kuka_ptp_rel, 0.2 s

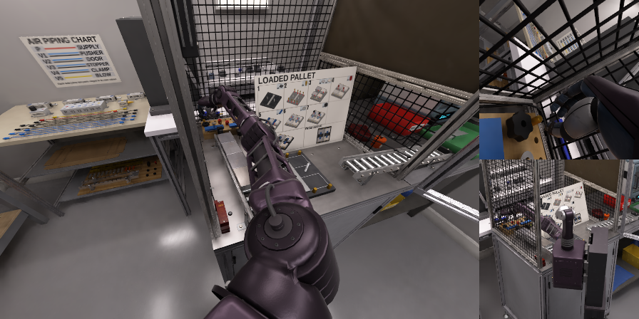R joints 62 60 -27 41 75 -47 -43, 588 -606 82, 34 -24 -91, 94 4 34, 15, tips 13 25 105, 20 53 105, 5 53 105, -8 33 56, -18 33 50. Torso joints 622. Base. Head -60 43. Camera 92 -76 448, 36 -63 -68, -87 -50 0

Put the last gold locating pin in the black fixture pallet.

PTP_REL {A1 0.90, A2 -1.14, A3 -0.43, A4 -1.72, A5 -0.63, A6 0.28, A7 -0.83}
GRIP(15.1)
